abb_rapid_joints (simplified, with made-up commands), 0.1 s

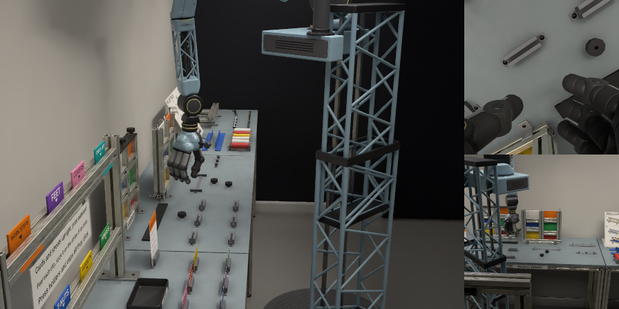R joints -51 75 -3 109 -19 -8 -29, 408 380 912, 4 3 -100, -13 99 3, 42, tips 0 -34 176, 30 32 178, 0 32 178, -30 31 178. Torso joints 926. Base. Camera -1246 1716 1621, 70 -66 -28, -69 -73 1
MoveAbsJ [-50.6,75.3,-2.9,109.2,-18.6,-7.5,-29.0], v10, fine, tool0;
g_MoveTo 41.8;
Set_thumb [0.0,-33.5,176.1];
Set_index [30.3,31.5,178.4];
Set_middle [0.0,31.5,178.1];
Set_ring [-30.3,31.3,178.4];
Set_torso [926.0];
Set_base [0.0,0.0,0.0];

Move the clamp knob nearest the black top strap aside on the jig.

MoveAbsJ [-55.4,79.2,-2.1,103.5,-21.8,-4.2,-32.2], v400, fine, tool0;
g_MoveTo 42.0;
Set_thumb [0.0,-33.1,176.1];
Set_index [30.3,30.9,178.3];
Set_middle [0.0,31.7,178.0];
Set_ring [-30.3,30.9,178.3];
